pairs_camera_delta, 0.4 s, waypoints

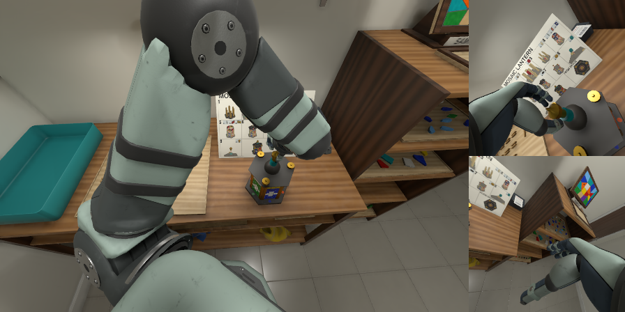R 403 93 257, 1 60 80, 55 -67 50, 81, tips 13 -10 103, 18 89 104, 3 90 105, -11 90 102. L 135 -10 564, -1 61 79, 9 79 -60, 36, tips 12 -15 104, 20 -63 105, 5 -63 105, -8 -34 55. Base. Head 33 53. Camera 684, 0 -61 -80

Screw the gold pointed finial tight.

R: position x=+0 y=+0 z=+0 rotation rx=-0.1 ry=+0.0 rz=+0.0 | L: position x=+1 y=+1 z=+2 rotation rx=+0.0 ry=+0.3 rz=+0.5 grip=-8 thumb thumb_x=+0 thumb_y=-5 thumb_z=+0 index index_x=+0 index_y=+5 index_z=+0 middle middle_x=+0 middle_y=+5 middle_z=+0 ring ring_x=+0 ring_y=+0 ring_z=+0 | base forward=+0 left=+0 turn_left=+0.0
